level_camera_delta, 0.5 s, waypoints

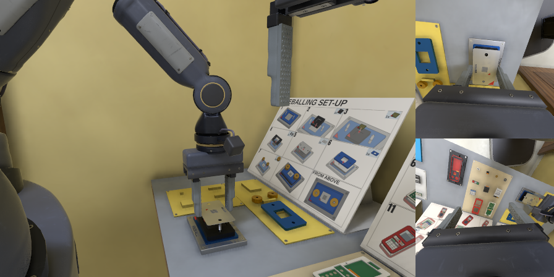R 113 0 191, 0 100 0, -67 0 75, 110. L 7 222 442, 0 100 0, -95 0 -30, 55. Base. Camera 1078, 0 18 98, 100 2 0

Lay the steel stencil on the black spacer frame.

R500500500500500500500 L500504501500500500497
